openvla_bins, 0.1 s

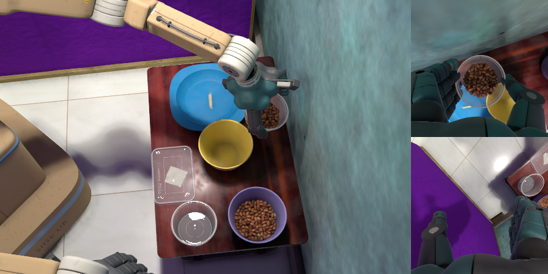R -176 333 949, 2 45 89, 63 -70 34, 156, tips 0 -96 181, 43 93 184, 14 93 184, -14 93 184, -43 93 184. L 158 -75 1329, 32 37 87, -19 93 -33, 98, tips 0 66 181, 43 -58 184, 14 -58 184, -14 -58 184, -43 -58 184. Camera 1582, -2 -45 -89

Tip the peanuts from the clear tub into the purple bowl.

128 128 128 128 128 128 255 128 128 128 128 128 128 128 128 128 128 128 128 128 128 128 125 135 121 133 130 144 135 128 128 128 128 128 128 128 128 128 128 128 128 128 128 128
